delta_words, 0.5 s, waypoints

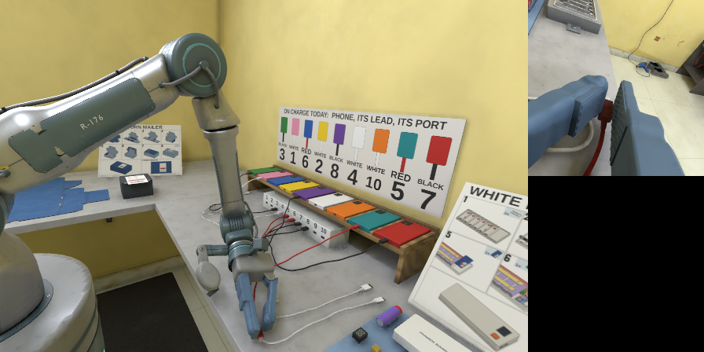R 3 386 363, 25 31 -92, -95 -13 -30, 10. Base. Camera 426, 1 28 96, 100 -4 0

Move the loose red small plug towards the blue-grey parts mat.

R left 10 down 4 away 20 cw 1 close 2 B500500500
